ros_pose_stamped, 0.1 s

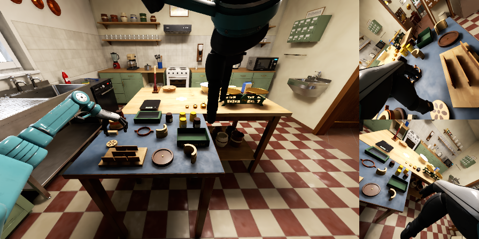R 407 47 376, 0 0 -100, 100 0 0, 96, tips 15 -12 123, 21 106 124, 4 106 125. L 532 541 87, 1 0 -100, -77 64 -1, 69, tips 15 -4 124, 24 -89 125, 6 -89 125. Camera 165 33 473, 80 31 -51, 36 -93 0
right_pose: {position: {x: 0.4069, y: 0.0466, z: 0.3756}, orientation: {x: -0.707, y: -0.707, z: 0.001, w: 0.001}}
right_gripper: {position: 0.0960}
right_thumb: {thumb_x: 0.0150, thumb_y: -0.0120, thumb_z: 0.1231}
right_index: {index_x: 0.0212, index_y: 0.1056, index_z: 0.1243}
right_middle: {middle_x: 0.0040, middle_y: 0.1063, middle_z: 0.1253}
left_pose: {position: {x: 0.5316, y: 0.5410, z: 0.0867}, orientation: {x: -0.426, y: 0.905, z: -0.003, w: 0.002}}
left_gripper: {position: 0.0694}
left_thumb: {thumb_x: 0.0152, thumb_y: -0.0044, thumb_z: 0.1244}
left_index: {index_x: 0.0238, index_y: -0.0889, index_z: 0.1254}
left_middle: {middle_x: 0.0059, middle_y: -0.0887, middle_z: 0.1253}

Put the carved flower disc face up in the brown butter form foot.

right_pose: {position: {x: 0.4068, y: 0.0466, z: 0.3757}, orientation: {x: -0.707, y: -0.707, z: 0.001, w: 0.001}}
left_pose: {position: {x: 0.5177, y: 0.5626, z: 0.0988}, orientation: {x: -0.460, y: 0.888, z: -0.003, w: 0.002}}
left_gripper: {position: 0.0695}
left_thumb: {thumb_x: 0.0153, thumb_y: -0.0041, thumb_z: 0.1244}
left_index: {index_x: 0.0238, index_y: -0.0891, index_z: 0.1254}
left_middle: {middle_x: 0.0059, middle_y: -0.0884, middle_z: 0.1253}
